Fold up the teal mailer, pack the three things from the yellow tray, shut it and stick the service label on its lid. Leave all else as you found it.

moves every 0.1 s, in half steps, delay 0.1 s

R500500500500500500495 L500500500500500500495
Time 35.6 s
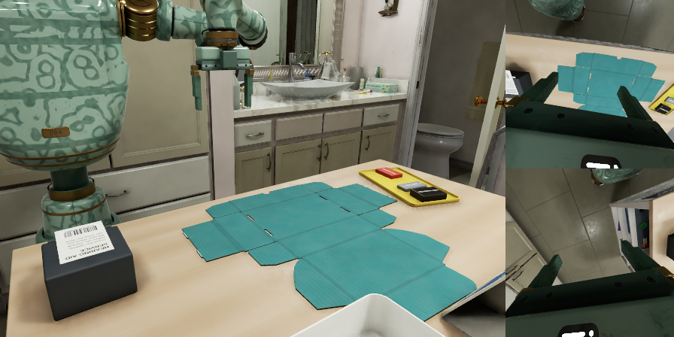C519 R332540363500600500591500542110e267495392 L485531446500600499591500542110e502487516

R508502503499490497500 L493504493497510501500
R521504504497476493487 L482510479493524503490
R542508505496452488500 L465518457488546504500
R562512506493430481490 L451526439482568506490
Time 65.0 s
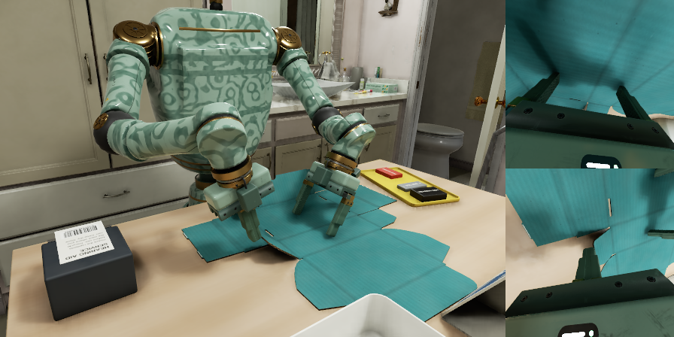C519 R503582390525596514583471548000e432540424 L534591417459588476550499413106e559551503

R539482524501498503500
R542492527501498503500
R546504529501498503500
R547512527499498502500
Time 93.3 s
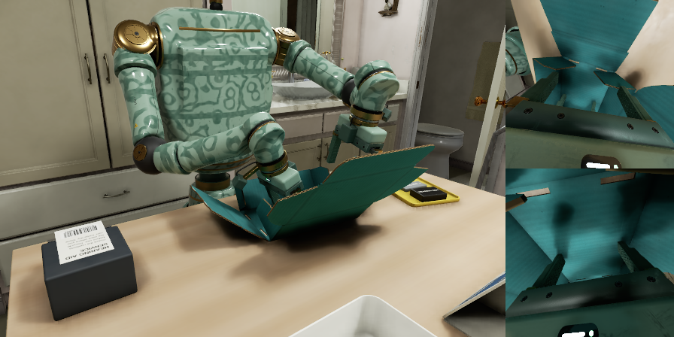C519 R524592432532593520449500586099e442560446 L556569441484598514541520411110e581530503

L485510540507500504500
L487510532
L490512524
L493516515493498496500
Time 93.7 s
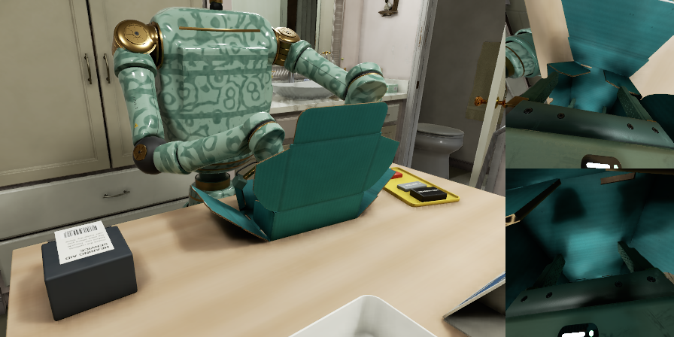C519 R524592432532593520449500586099e442559446 L553570448483597516541522411110e584531507

L499520506480500490500
L501518503479500492500
L503512499489500495500
L503508495497500498500
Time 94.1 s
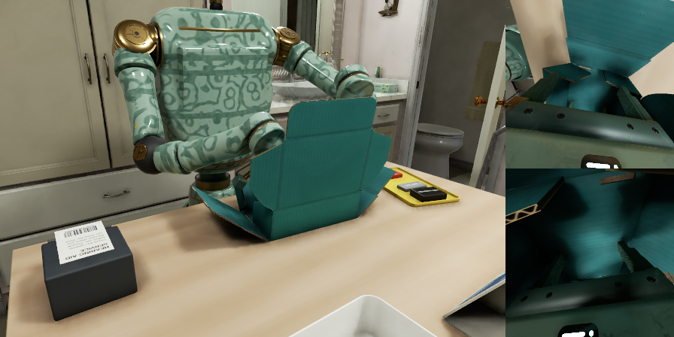C519 R524592432532593520449500586099e442559446 L553573449489599503542507410110e584537513

L504508490498500499488
L506510487
L505510484500500500487
L504512482498500499500
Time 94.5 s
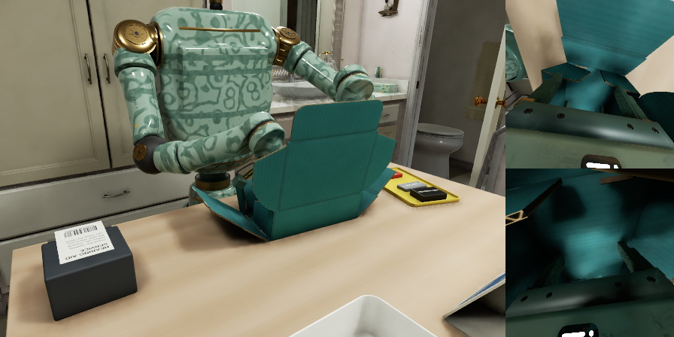C519 R524592432532593520449500586099e442559446 L554573447490600501542505409085e583537512

L503512483494502499488
L504514486494502499500
R502516501 L505512489495500497491
R502500501 L504512493498500499500
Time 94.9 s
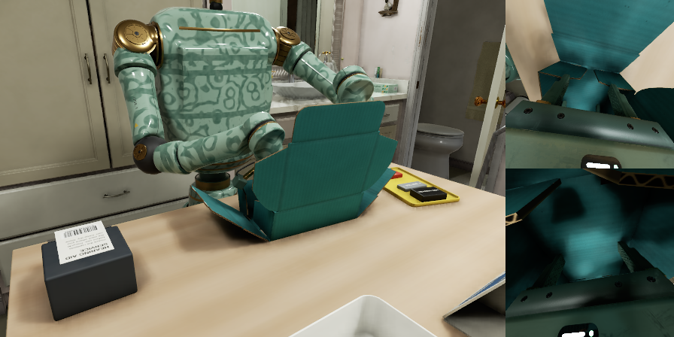C519 R524592432532593520449500586099e442559446 L554574444493600496542499409063e582539512

R502478501 L502510497
R502446501
R497426498498502499488
R490432494499504502500e499478471
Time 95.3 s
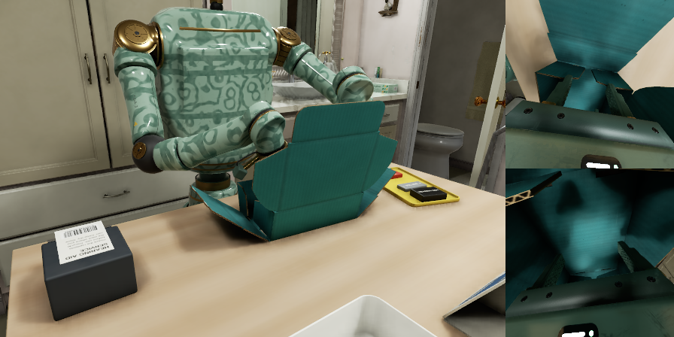C519 R524581432533593518450501587087e442557442 L554574443493600495541498409063e582539512

R479442489500508504466e493478470
R461432480500514507500
R440418475504524509486
R418430465515542507500
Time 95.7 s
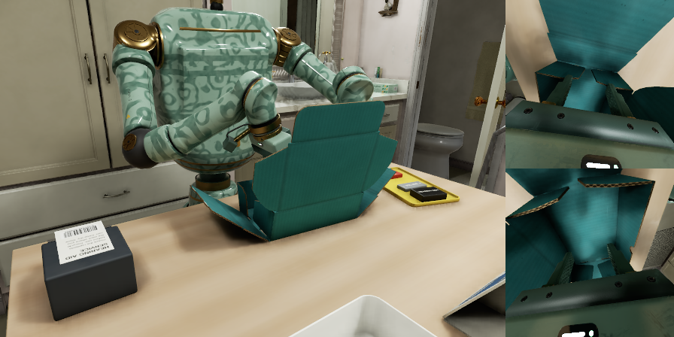C519 R517568428530594515460499591049e437549432 L554574443493600495541498409063e582539512

R400448456527558503490e397466461
R390464450536568499500e380480484
R386472448542574498489e372480498
R390480450543578499500e373476508
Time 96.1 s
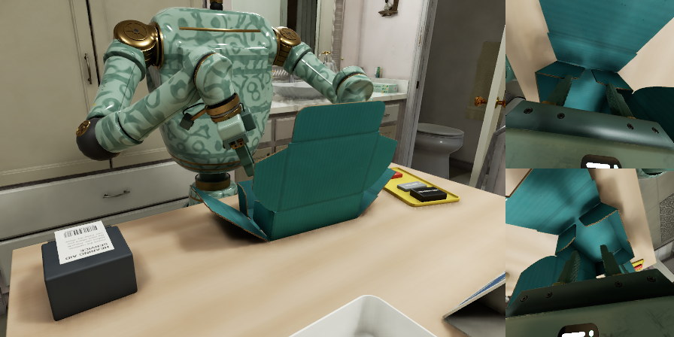C519 R495559418539590519505477597028e413544427 L554574443493600495542498409063e582539512

R397484454543580503489e382472516
R411490461542578508500e403468515
R430494468540574511495e426468513
R453500478533560511500
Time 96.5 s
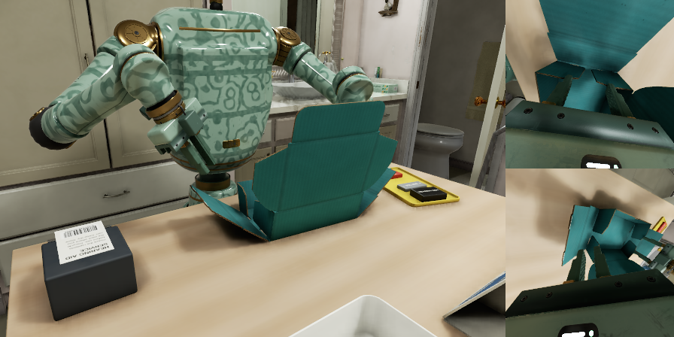C519 R476556410547586521556453569012e392537430 L554574443493600495542498409063e582539512

R469500485524542510500
R485502493513520506500
R495500497
hold
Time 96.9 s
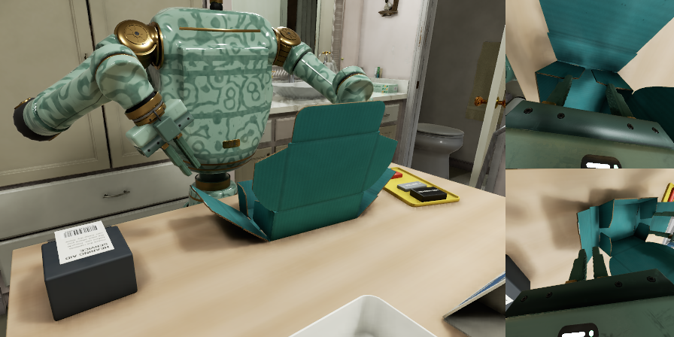C519 R472556408547586522570449551012e388534430 L554574443493600495542498409063e582539512

R501500498500500500500
hold
L500512500
L500516500503500502491
L499518502e489516503
L499520502502500501487
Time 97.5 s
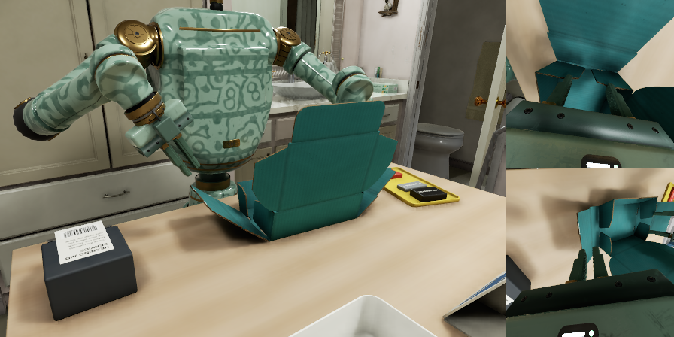C519 R472556407547586522570449551012e388534430 L554574443492600495541499409053e581540512

hold
hold
hold
R487520490507508500503 L502518501497500498500
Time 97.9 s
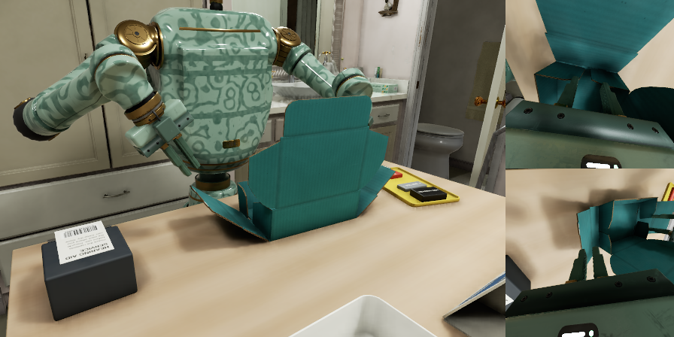C519 R472556407547586522570449551012e388534430 L554575444493600495541498409041e580541512

R477542481514516500497 L502520501492500495500
R478568479515516498500e491532530 L501520503493500496500
R490584486511512497500e503544533
R509582501506508499500e514546527
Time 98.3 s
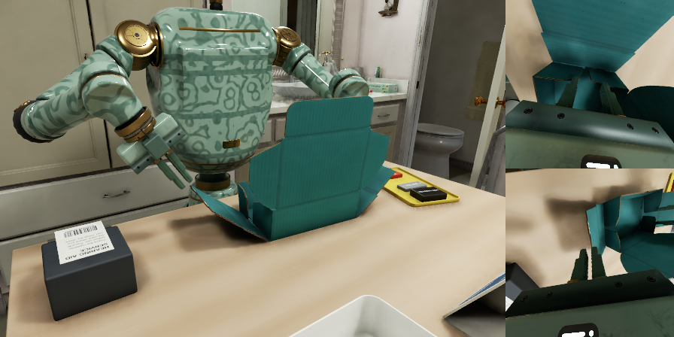C519 R468567404550583525573444539008e386540435 L555575443496599489541492409040e580543515

R526568511502504501500e523542519
R537542516
R539516517500500500500
R536486518501500494500
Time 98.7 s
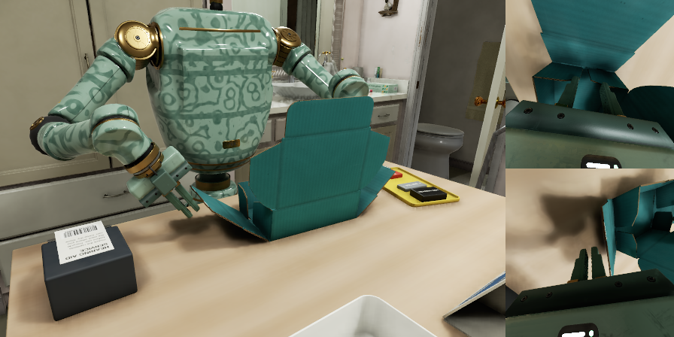C519 R474579407550583525574444536008e391547438 L555575443496599489541492409040e580543515

R533464516504500490506
R534458517506500487500
R538458519506500487514
R541460521506500487500
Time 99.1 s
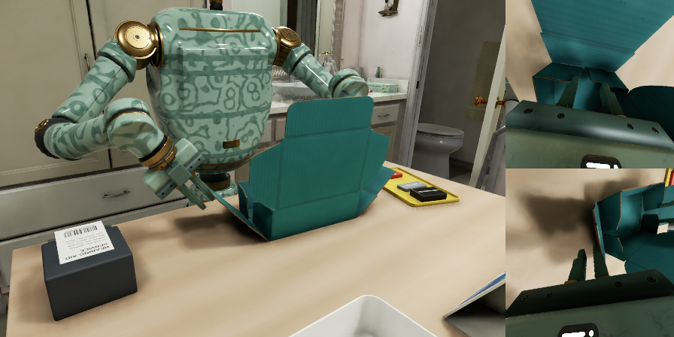C519 R480572410556578527570437534027e393546436 L555575443496599489541492409040e580543515

R547464522507500488516e527510495
R555470525507498488500e537516497 L497526505
R559480527504500490512e539518498 L497532505
R552492526501500494500e533516500 L497532505
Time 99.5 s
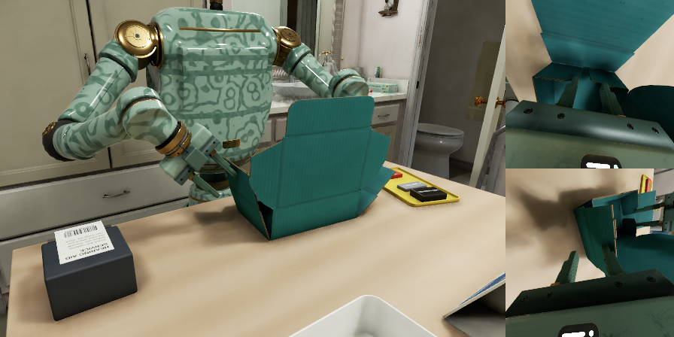C519 R490565415562572531564430532055e400549436 L555575443496599488541491409039e580543515

R542502519501500498506e531514500
R538512514
R535520512500500500504
R534526514499500502500
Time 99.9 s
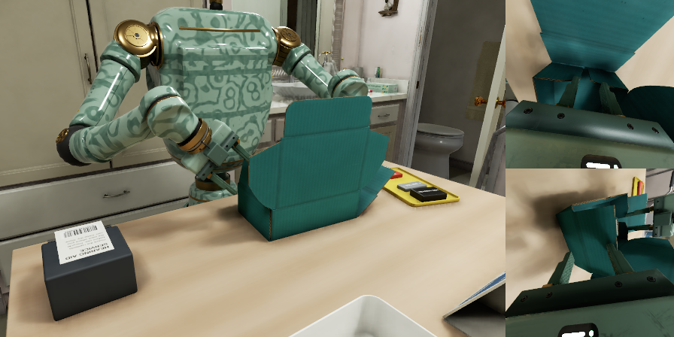C519 R499566420563571531563429531066e406552436 L554575443496599488541491409039e580544515

R532528513498500503500
R526528511497500505500 L500526504
R521530508496500510500 L500520504
R511526505493500519500
